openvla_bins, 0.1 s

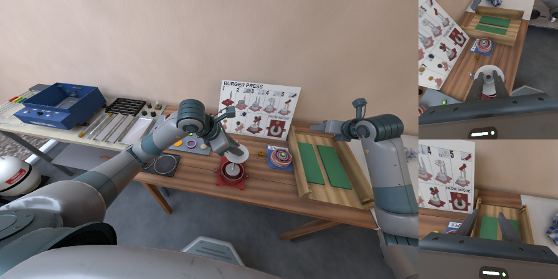R 513 -47 664, 14 -6 99, 98 15 -13, 60. L 110 38 558, 61 38 70, 27 73 -63, 27. Base. Camera 666, 0 -65 -76

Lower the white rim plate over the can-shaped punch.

128 128 128 128 128 128 120 128 131 132 128 128 128 0 128 128 128
